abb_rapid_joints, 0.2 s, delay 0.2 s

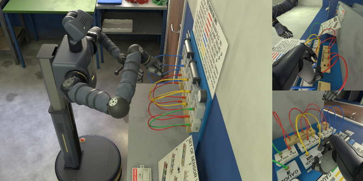R joints 111 41 -79 118 80 -81 -45, 519 -110 1268, 82 -30 -49, -5 82 -57, 11, tips 17 29 107, 18 65 108, 7 43 74, -10 40 66, -22 39 59. L joints -12 68 -24 134 -60 -1 61, 420 155 999, 81 -26 -52, 0 89 -45, 10, tips 17 -29 107, 17 -65 108, 6 -44 74, -10 -41 66, -21 -39 60. Torso joints 758. Base. Camera 407 -1213 2197, -2 73 -68, 100 4 1
T_ROB_R: MoveAbsJ [110.7,40.6,-79.1,118.4,79.6,-80.9,-45.0], vmax, fine, tool0;
T_ROB_R: g_MoveTo 10.6;
T_ROB_R: Set_thumb [17.5,28.6,106.8];
T_ROB_R: Set_index [17.7,65.1,108.2];
T_ROB_R: Set_middle [6.6,43.2,74.3];
T_ROB_R: Set_ring [-9.6,40.1,66.3];
T_ROB_R: Set_little [-21.5,38.7,59.2];
T_ROB_L: MoveAbsJ [-11.9,67.5,-24.5,133.7,-60.2,-0.9,61.4], vmax, fine, tool0;
T_ROB_L: g_MoveTo 10.1;
T_ROB_L: Set_thumb [17.4,-29.2,106.5];
T_ROB_L: Set_index [17.5,-64.9,107.7];
T_ROB_L: Set_middle [6.1,-43.6,74.0];
T_ROB_L: Set_ring [-10.2,-40.5,65.7];
T_ROB_L: Set_little [-21.5,-38.8,59.6];
Set_torso [757.7];
Set_base [0.0,0.0,0.0];

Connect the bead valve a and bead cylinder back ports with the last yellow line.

T_ROB_R: MoveAbsJ [110.0,40.6,-82.4,113.1,77.9,-78.8,-51.4], vmax, fine, tool0;
T_ROB_R: g_MoveTo 10.7;
T_ROB_R: Set_thumb [16.8,28.9,106.1];
T_ROB_R: Set_index [17.6,64.9,108.5];
T_ROB_R: Set_middle [6.6,43.3,74.4];
T_ROB_R: Set_ring [-9.6,40.2,66.5];
T_ROB_R: Set_little [-21.3,38.7,59.2];
T_ROB_L: MoveAbsJ [-30.4,60.6,6.0,127.6,-60.9,19.3,61.0], vmax, fine, tool0;
T_ROB_L: g_MoveTo 9.9;
T_ROB_L: Set_index [16.8,-64.9,107.5];
T_ROB_L: Set_middle [6.5,-44.0,74.6];
T_ROB_L: Set_ring [-10.3,-40.6,65.9];
T_ROB_L: Set_little [-21.2,-38.8,59.7];
Set_base [0.1,0.0,0.0];
